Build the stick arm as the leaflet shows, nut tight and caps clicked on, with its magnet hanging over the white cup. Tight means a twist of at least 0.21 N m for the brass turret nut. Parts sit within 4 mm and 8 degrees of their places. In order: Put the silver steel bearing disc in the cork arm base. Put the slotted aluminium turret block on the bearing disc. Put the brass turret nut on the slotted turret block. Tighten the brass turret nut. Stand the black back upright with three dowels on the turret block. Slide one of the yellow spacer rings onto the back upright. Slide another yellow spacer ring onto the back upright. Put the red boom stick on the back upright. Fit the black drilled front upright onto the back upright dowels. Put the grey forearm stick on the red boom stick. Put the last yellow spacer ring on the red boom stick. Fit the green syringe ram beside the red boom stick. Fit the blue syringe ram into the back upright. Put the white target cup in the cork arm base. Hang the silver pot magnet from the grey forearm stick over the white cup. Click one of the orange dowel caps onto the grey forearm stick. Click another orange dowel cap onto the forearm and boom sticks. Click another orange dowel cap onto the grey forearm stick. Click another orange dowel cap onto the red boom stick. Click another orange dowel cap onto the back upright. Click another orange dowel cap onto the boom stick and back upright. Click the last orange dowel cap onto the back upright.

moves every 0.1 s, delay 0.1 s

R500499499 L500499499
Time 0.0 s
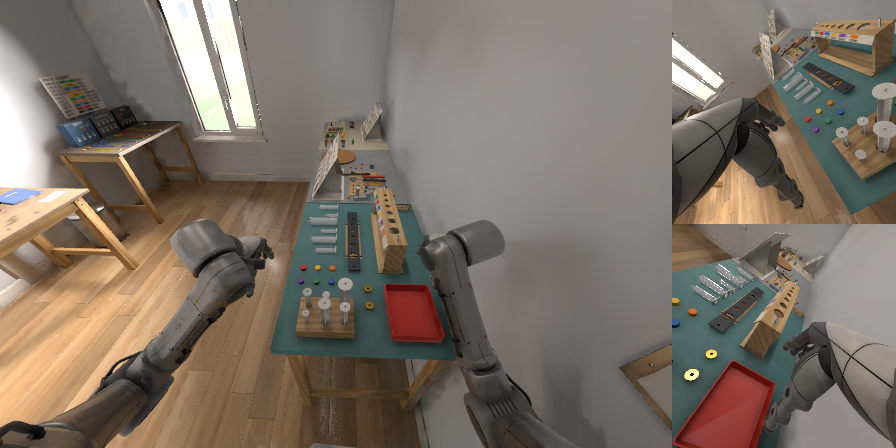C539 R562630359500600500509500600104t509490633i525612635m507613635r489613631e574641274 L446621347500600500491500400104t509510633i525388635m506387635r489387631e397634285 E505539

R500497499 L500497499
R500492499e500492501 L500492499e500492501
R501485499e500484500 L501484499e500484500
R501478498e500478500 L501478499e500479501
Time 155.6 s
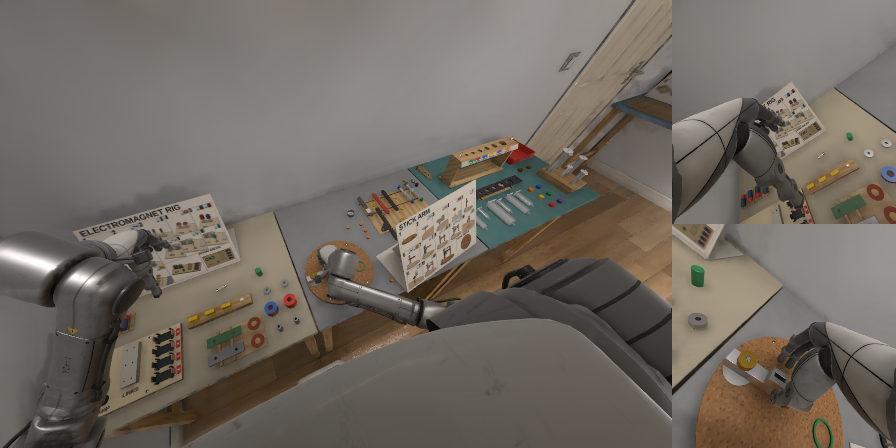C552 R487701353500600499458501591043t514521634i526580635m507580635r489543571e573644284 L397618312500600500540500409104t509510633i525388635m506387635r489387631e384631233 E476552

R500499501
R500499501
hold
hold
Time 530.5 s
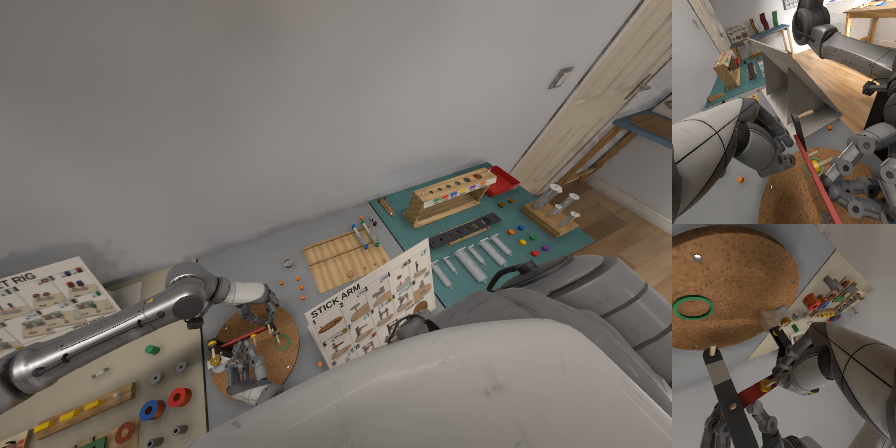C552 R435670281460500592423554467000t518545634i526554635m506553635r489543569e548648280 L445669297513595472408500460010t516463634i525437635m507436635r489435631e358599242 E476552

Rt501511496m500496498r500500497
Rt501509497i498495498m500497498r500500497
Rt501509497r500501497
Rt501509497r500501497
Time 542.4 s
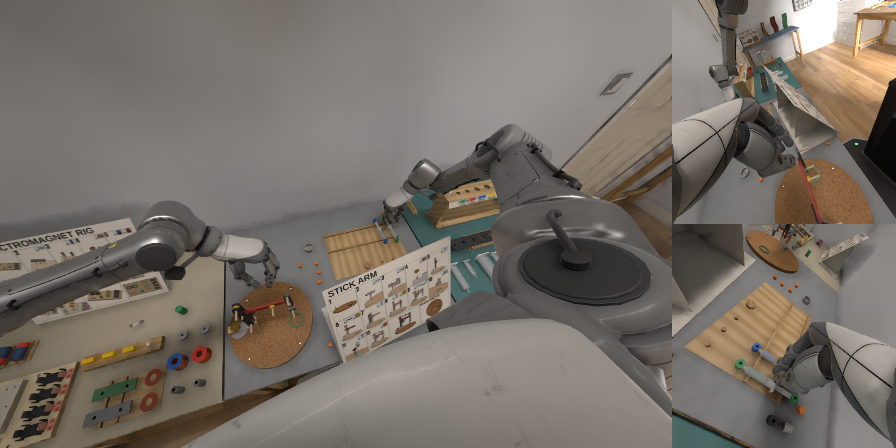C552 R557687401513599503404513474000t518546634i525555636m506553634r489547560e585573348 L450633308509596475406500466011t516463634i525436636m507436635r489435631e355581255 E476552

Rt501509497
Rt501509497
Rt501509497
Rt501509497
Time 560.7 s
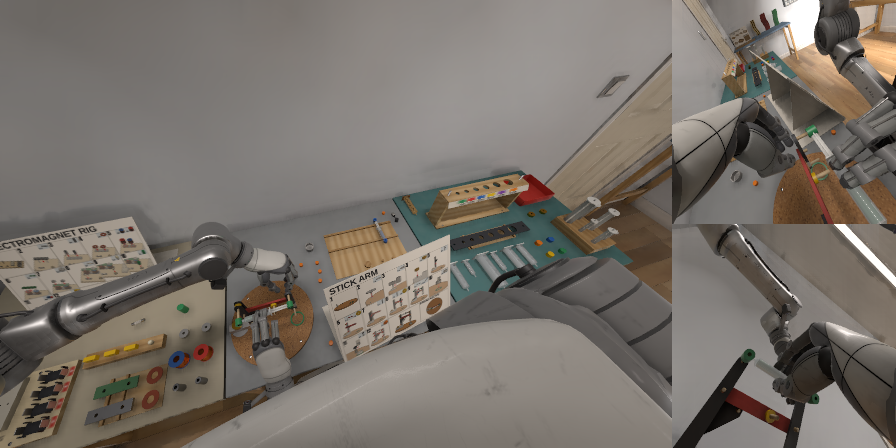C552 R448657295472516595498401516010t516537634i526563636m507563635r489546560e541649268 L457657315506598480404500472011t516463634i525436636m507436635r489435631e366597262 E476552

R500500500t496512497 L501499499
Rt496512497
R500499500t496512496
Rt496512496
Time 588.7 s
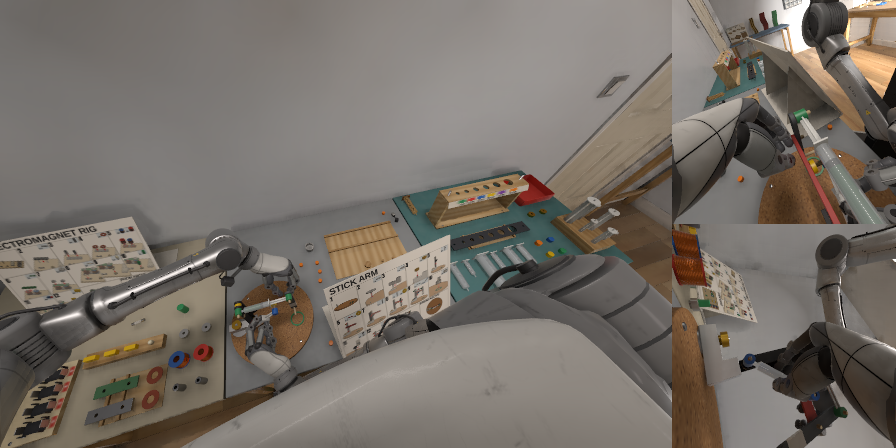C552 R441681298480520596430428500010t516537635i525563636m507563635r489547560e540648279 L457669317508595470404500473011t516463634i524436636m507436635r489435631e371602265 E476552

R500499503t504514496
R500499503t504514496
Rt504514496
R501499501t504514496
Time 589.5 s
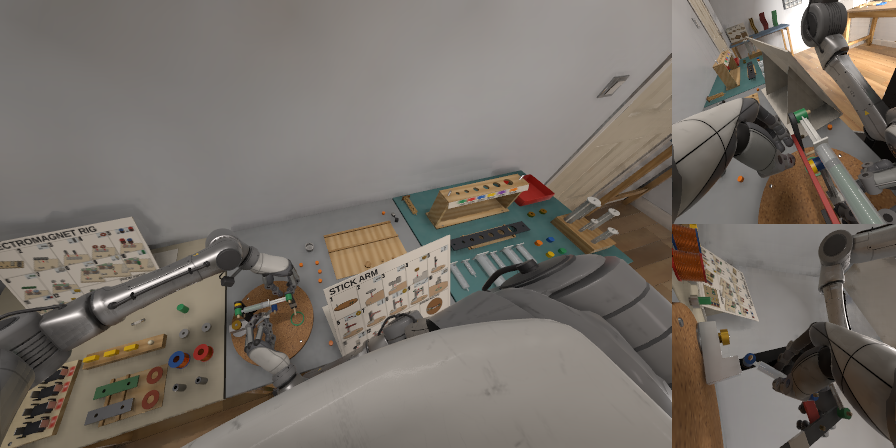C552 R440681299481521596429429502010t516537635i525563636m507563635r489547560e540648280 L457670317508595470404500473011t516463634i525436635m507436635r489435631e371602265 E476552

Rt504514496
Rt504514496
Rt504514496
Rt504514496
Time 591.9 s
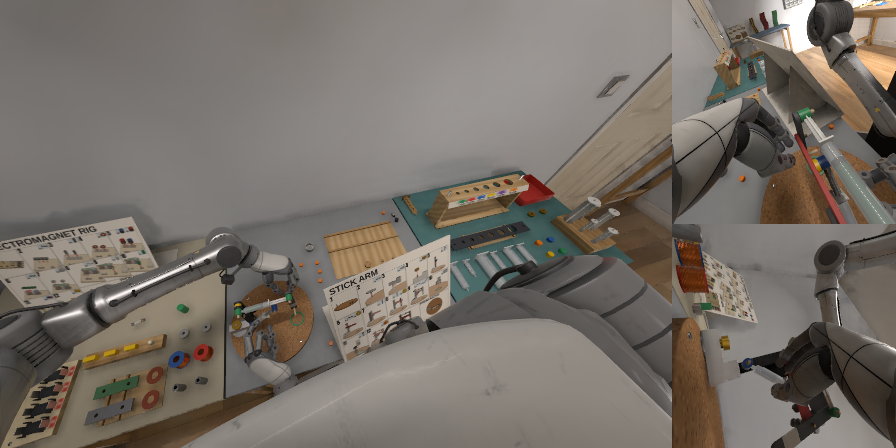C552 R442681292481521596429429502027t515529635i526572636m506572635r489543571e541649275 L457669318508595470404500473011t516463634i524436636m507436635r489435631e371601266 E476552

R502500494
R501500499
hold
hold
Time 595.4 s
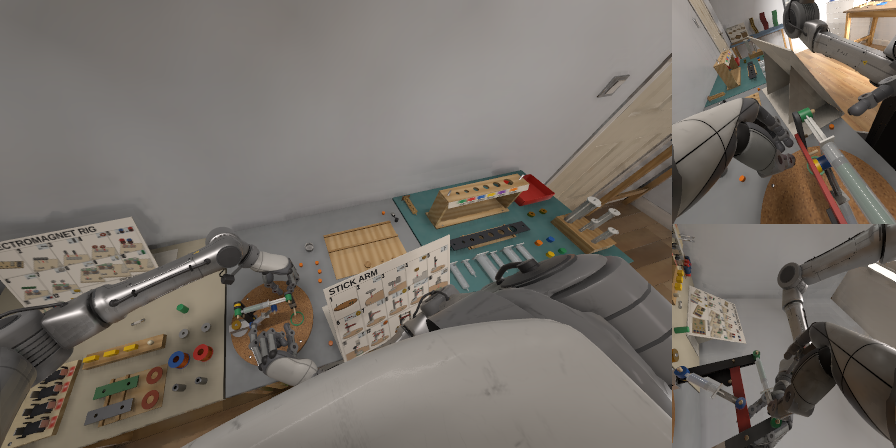C552 R457649289456525586429432484044t512509634i516591636m506547580r489543571e569639301 L457669318508595470404500473011t516463634i524436636m507436635r489435631e371601266 E476552

R518451521501489501500t500509500i500494500m500500498r500500498e527467547
R518452526501489500500t500501500i500498500m501500500r501500500e527461548 L500499499
R517455530500489499500t500498500i500499500r500500501e528453549
R516460536499490498500t500503500i501495500m501500500r499500500e528445549
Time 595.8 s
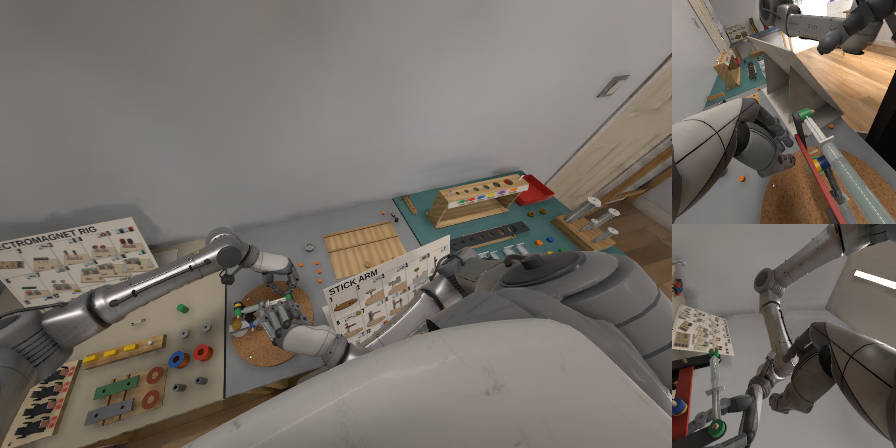C552 R463631297444526579431432474034t513516634i516586636m507547579r489543570e578628315 L456670318508595470404500473011t516463634i524436636m507436635r489435631e371601266 E476552

R514466542498491497500t500499500i500500499m500500501r499500500
R511475547498493495500i500499500m499500500
R508484550498494494500t500499500i499503500
R504493552497496493500t500501500i500501500e518439525
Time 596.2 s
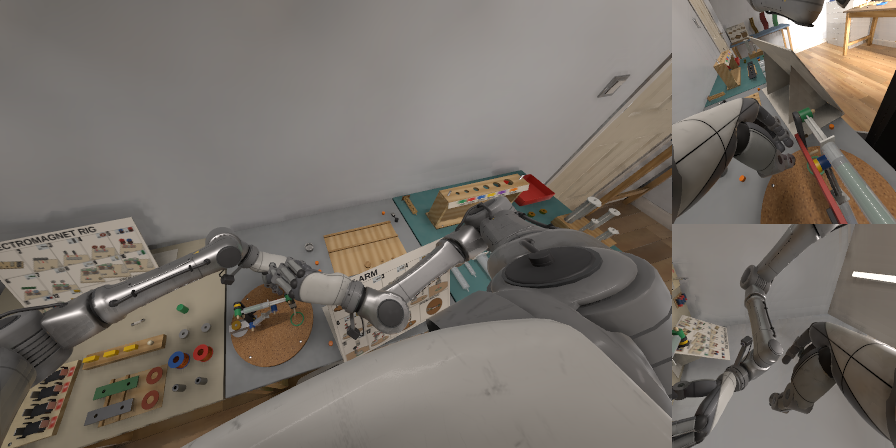C552 R469617314436532570432435467034t513515634i517584635m507547580r489543571e590603333 L456670318508595470404500473011t516463634i524436636m507436635r489435631e371601265 E476552

R502501553496498492500e511447519
R500507553496499491500e507457514
R499512552497500490500e503468510
R498517550497500490500e497477509
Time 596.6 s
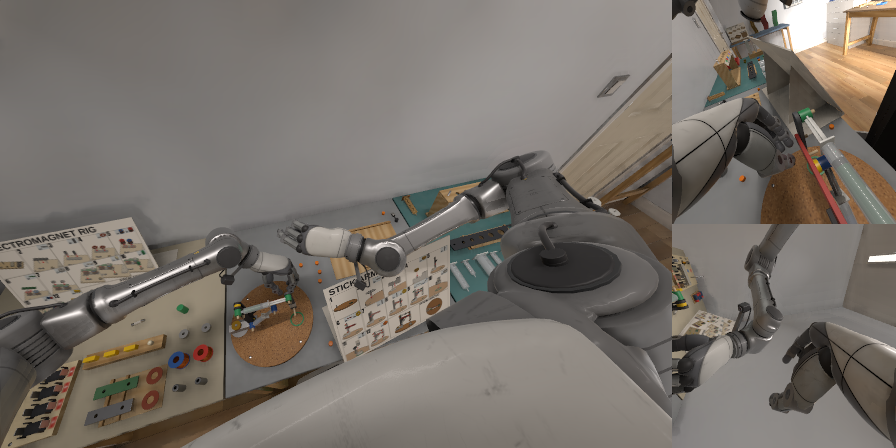C552 R470619340438545564425443467034t513516634i516585635m506547580r489543571e597577342 L456670318508595470404500473011t516463634i524436636m507436635r489435631e371601265 E476552

R498521547497500489500e494482509
R498526544498500488500e490489509
R498531541498500488500e487495509
R498537535499500488500e483500510
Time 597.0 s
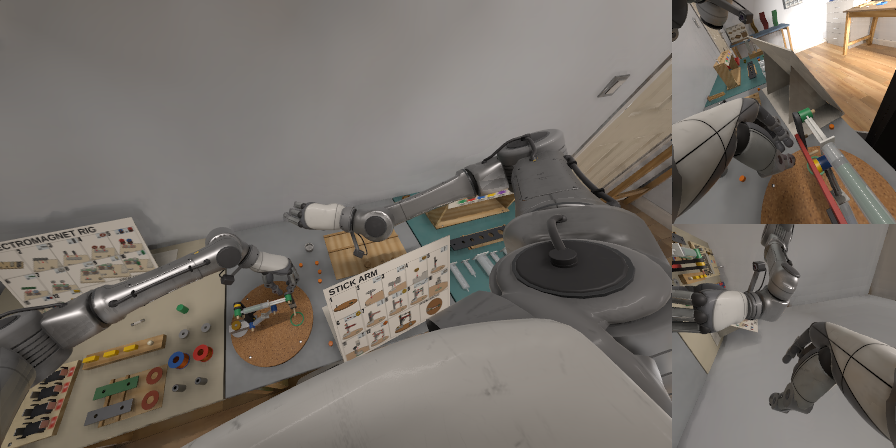C552 R469628358444555562418452469034t513516634i516585635m506547580r489543571e595572345 L456669318508595470404500473011t516463634i524436636m507436635r489435631e371601265 E476552

R498541530499500487500
R498545522500500487500
R498549516501500487500
R499551510502500488500e475519505
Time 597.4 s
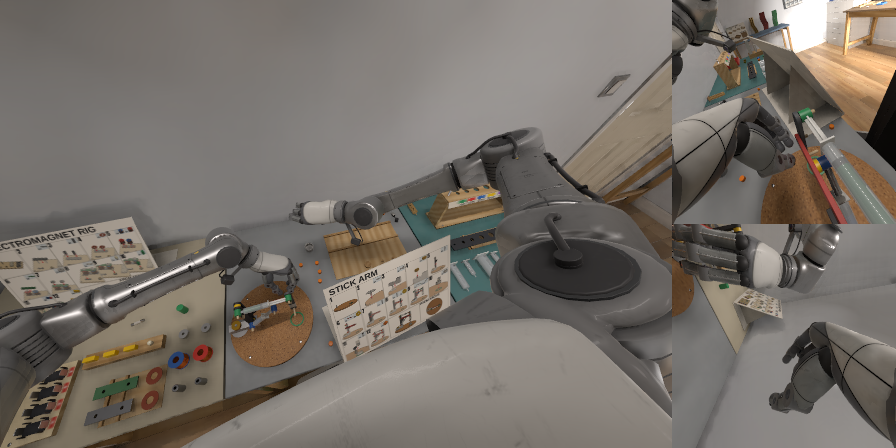C552 R469646372455565561411467469034t513516634i516585635m506547580r489543571e587575348 L456669318508595470404500473011t516463634i524436636m507436635r489435631e371601265 E476552

R499551507502500488500e473519505
R498552505501500488500e473521503
R498552505501500488500e472523501
R498552504501499489500e471524499
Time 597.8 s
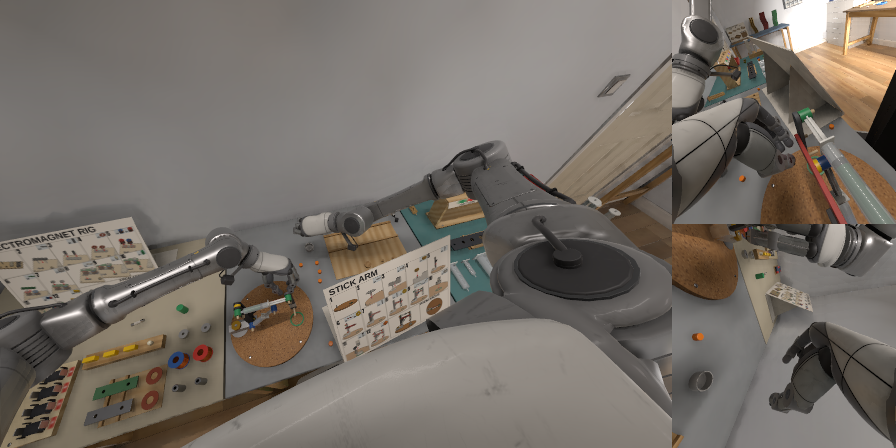C552 R469669376466570563407484468034t513516634i516585635m506547580r489543571e577584350 L456669317508595470404500473011t516463634i524436636m507436635r489435631e371601265 E476552

R499550503500498490500e472524497
R500544501500499493500e474520497
R500534500500499496500e476514499
R500518498e484506500
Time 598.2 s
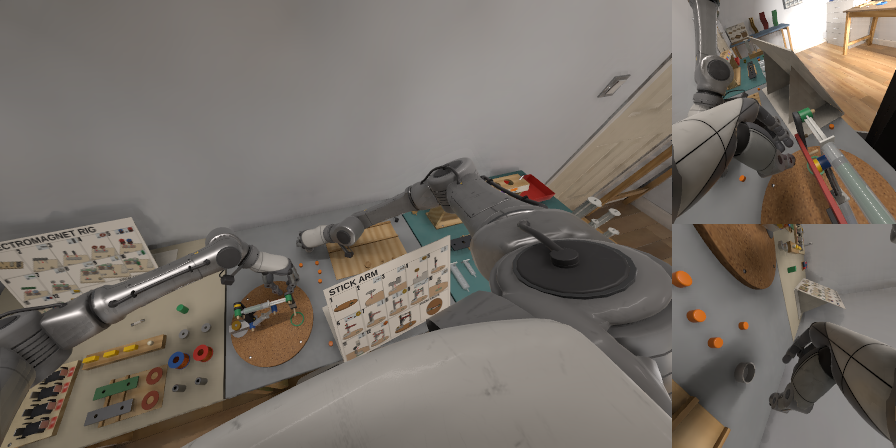C552 R469691378475574562406497466034t513516634i516585635m506547580r489543571e566593349 L457670317508595470404500473011t516463634i524436636m507436635r489435631e371601265 E476552

Re492501501
R500499498
hold
hold
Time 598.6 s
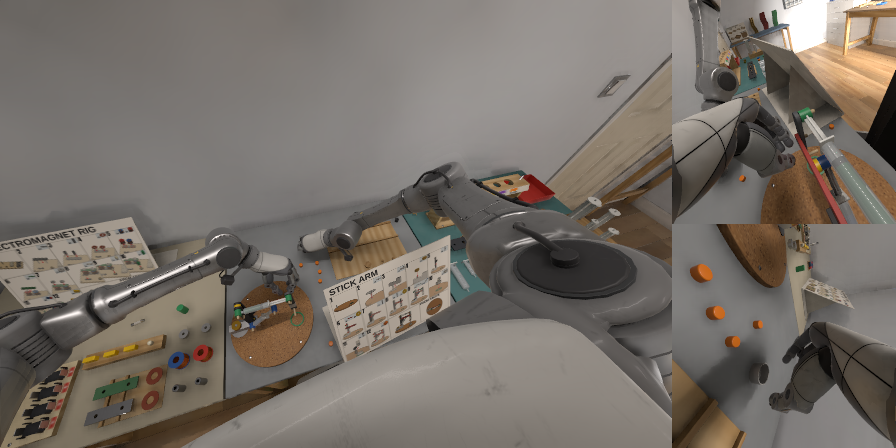C552 R469696378475574562406498465034t513516634i516585635m506547580r489543571e562595349 L457670317508595470404500473011t516463634i524436636m507436635r489435631e371601265 E476552

hold
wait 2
R499498497
hold
R499498497
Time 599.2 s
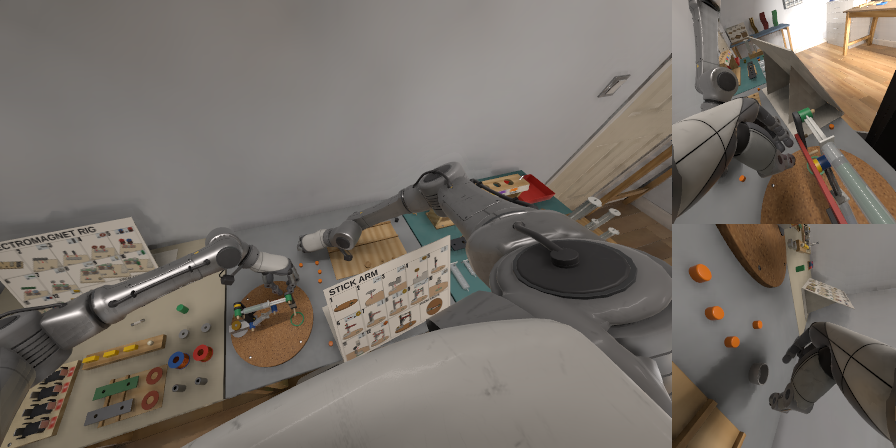C552 R469696378475574562406498465034t513516634i516585635m506547580r489543571e562595349 L457669317508595470404500473011t516463634i524436636m507436635r489435631e371601265 E476552

hold
hold
R500507498
R500515498
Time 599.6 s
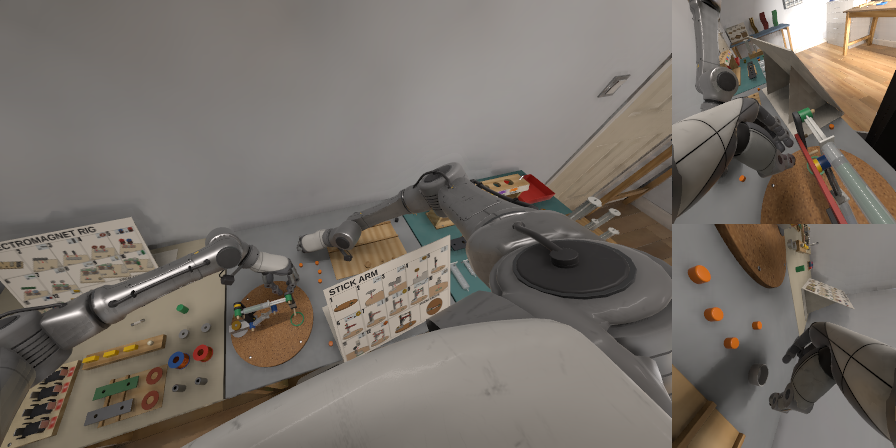C552 R468696378475574562406498465034t513516634i516585635m506547580r489543571e563596349 L457669318508595470404500473011t516463634i524436636m507436635r489435631e371601265 E476552

R499517498500501500500
R499514498
R500512498
R500509499
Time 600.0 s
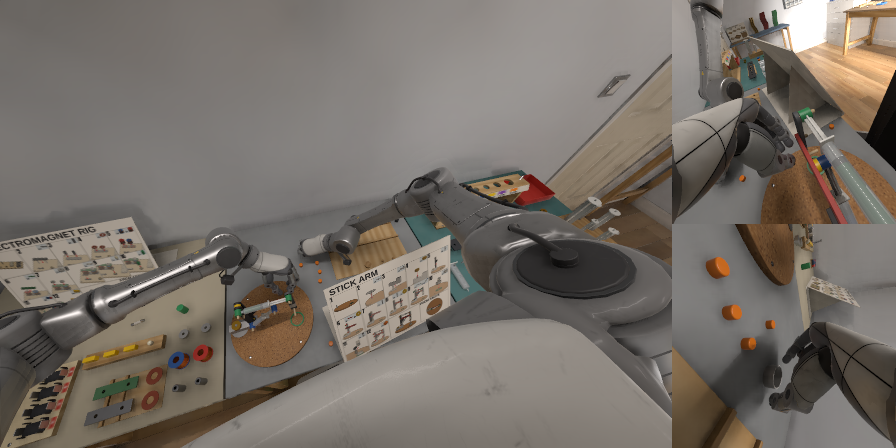C552 R468703378476574562406498466034t513516634i516585635m506547580r489543571e558598348 L457669317508595470404500473011t516463634i524436636m507436635r489435631e371601265 E476552

R500504499
R500500498
hold
Rt501502500i500497500
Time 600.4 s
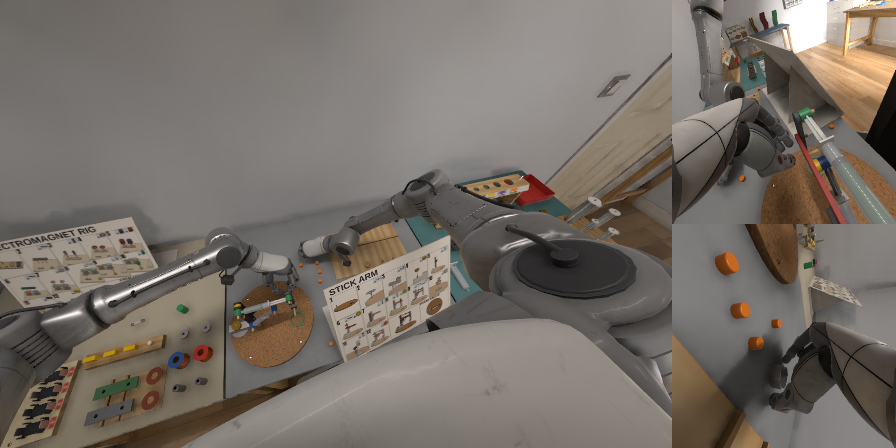C552 R468706378476574562406498466034t513516634i516585635m506547580r489543571e556600347 L457669317508595470404500473011t516463634i524436636m507436635r489435631e371601265 E476552

Rt501504500i500495500
hold
Rt501503500i500496500
Rt501503500i500496500
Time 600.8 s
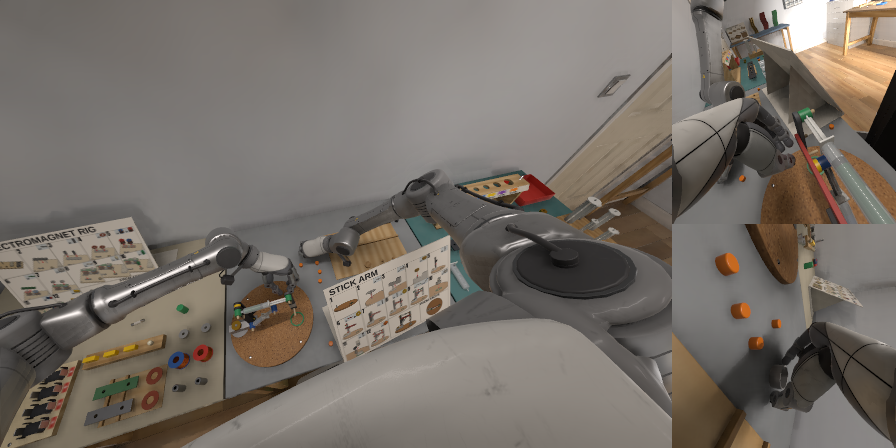C552 R468706378476574562406498466028t514520634i517581635m506547580r489543571e556600347 L457669317508595470404500473011t516463634i524436636m507436635r489435631e371601265 E476552

Ri500496500
Rt501503500i500496500
Rt501504500i500496500
Ri500496500
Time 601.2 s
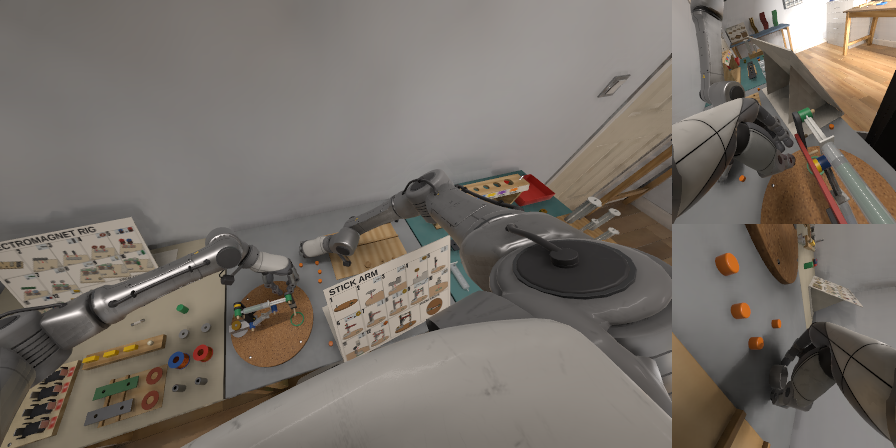C552 R468706378476574562406498466022t514523634i517576635m506547580r489543571e556600347 L457669317508595470404500473011t516463634i524436636m507436635r489435631e371601265 E476552

Rt500504500i499496500
Rt500499500i499499500
Rt500503499i500497499
Rt500508498i501492498m500500497r500500497
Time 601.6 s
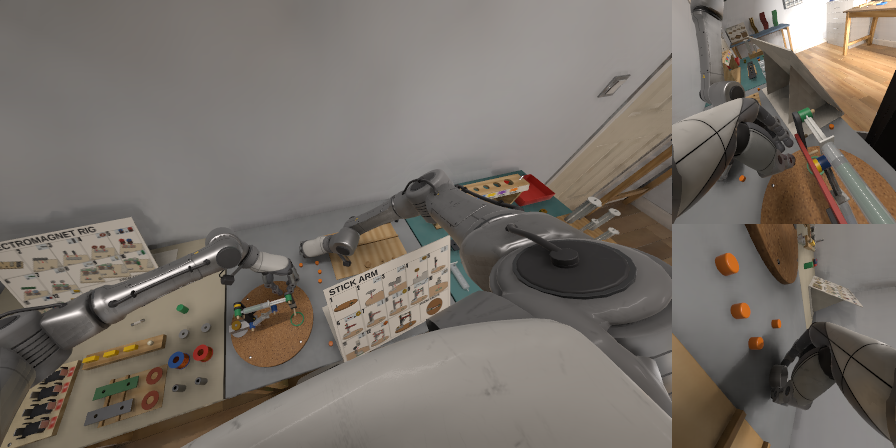C552 R468705378476574562406498466021t514524634i516575636m506547580r489543571e556600347 L457669317508595470404500473011t516463634i524436636m507436635r489435631e371601265 E476552

Rt501512498i502489498
Rt500511498i501490498m500500496r501500497
Rt500511498i501490498m500500497r501500497
R500497498t501511498m500500497r500500497
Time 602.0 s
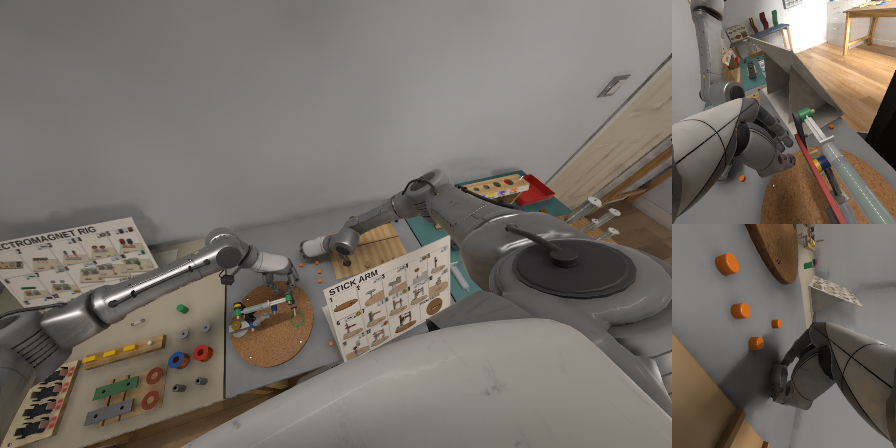C552 R468705378476574562406498466018t515526634i517574635m507547576r489543568e556600347 L457669317508595470404500473011t516463634i524436636m507436635r489435631e371601265 E476552

R500493498t500511498m500500497r500500497
R500487498t500511498m500500497r500501497
R500479499t500511498m500500497r500501497
R501480499t500511498m500500497r500501497
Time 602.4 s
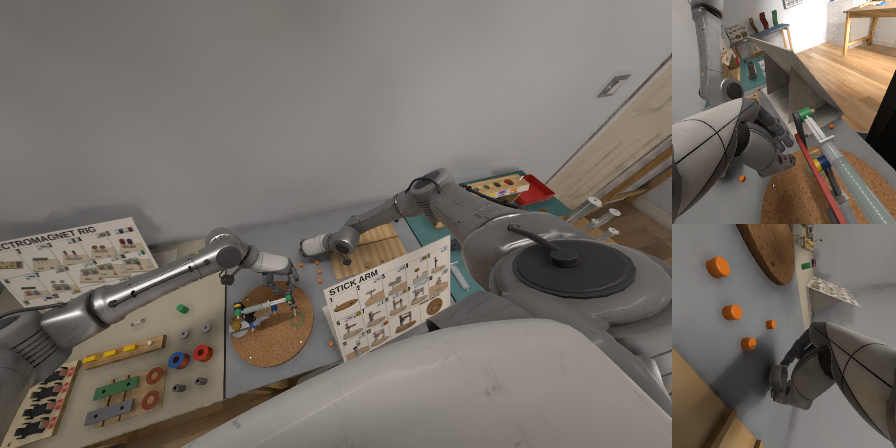C552 R468701378476575562406498466018t515526634i517574635m507547572r489544563e560598348 L457669317508595470404500473011t516463634i524436636m507436635r489435631e371601265 E476552

R500488498t500511498m500500497
Rt500511498m500501497r500501498
Rt500511498
Rt500511498m500501499r500502499
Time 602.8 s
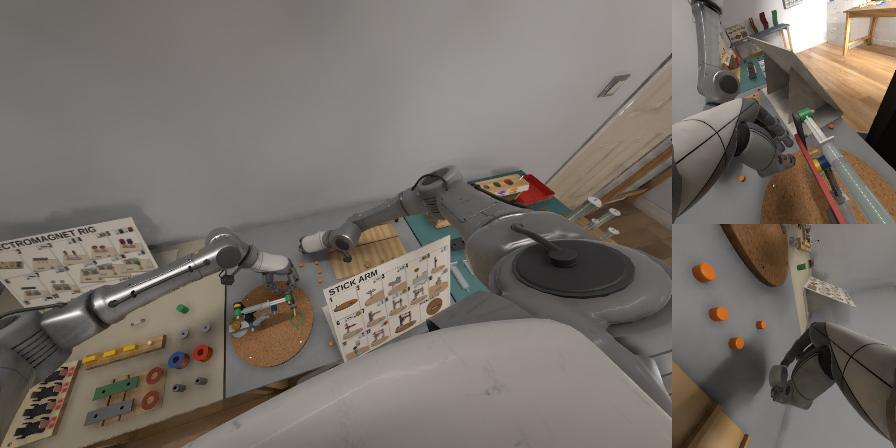C552 R468698378476575562406498466019t515526634i517574635m507548568r489545561e562597348 L456669318508595470404500473011t516463634i524436636m507436635r489435631e371601265 E476552

Rt500511498
Rt500511498
Rt500511498
Rt500511498
R501490498501500500500t500511498
R502474498503501501500t500511498e521499496
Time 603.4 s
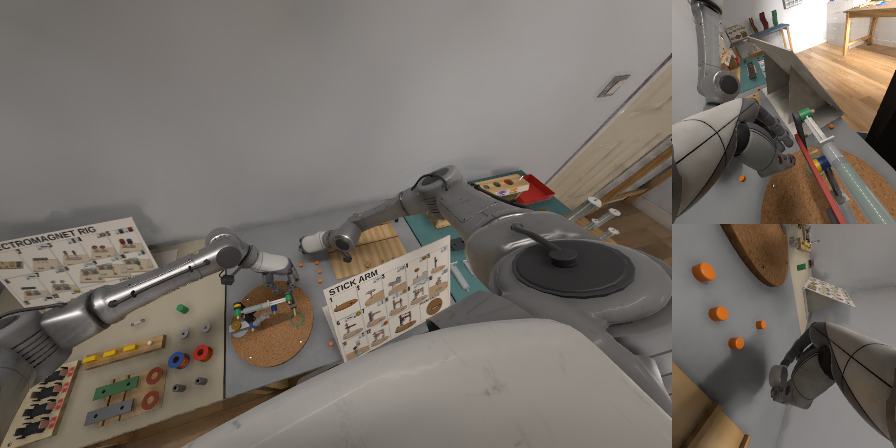C552 R468698378476574562406498466019t515526634i517574635m507548568r489547560e562597348 L457669317508595470404500473011t516463634i524436636m507436635r489435631e371601265 E476552

R505459497505501503500t499511498e528491498
R509450497509501505500t499511498e526478504
R510446498512500506500t499511498e522472507
R511447499513500506500t499511498e524473504
